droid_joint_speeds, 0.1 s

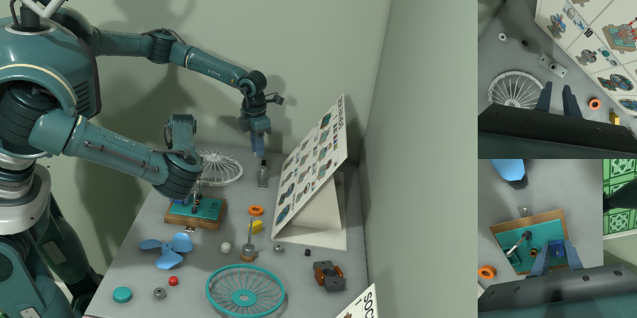R joints 64 0 -93 86 -116 86 14, 356 91 45, 0 0 -100, -96 26 0, 29. L joints 77 37 -87 75 -107 77 -125, 584 239 113, 17 5 -98, 25 -97 0, 22. Torso joints 443. Base. Camera 273 -1269 882, 15 87 -46, 99 -13 8

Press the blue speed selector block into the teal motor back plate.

[0.00, 0.00, 0.00, 0.00, 0.00, 0.00, 0.00, 0.67, 0.00, 0.00, 0.00, 0.00, 0.00, 0.00, 0.00, 0.80, 0.000, 0.000, 0.000, 0.00]
